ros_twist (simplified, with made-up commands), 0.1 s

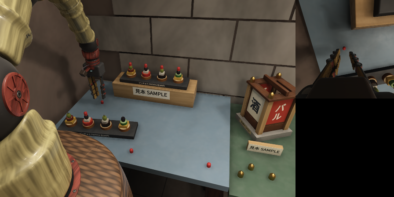R 684 318 66, -1 0 -100, 1 -100 0, 33. Base. Camera -76 -282 685, 75 32 -58, 36 -93 -5

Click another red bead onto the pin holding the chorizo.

twist: {linear: {x: 0.019, y: 0.002, z: -0.036}, angular: {x: 0.00, y: 0.00, z: 0.00}}
gripper: {position: 0.033}
cmd_vel: {linear: {x: 0.000, y: 0.000}, angular: {z: 0.00}}
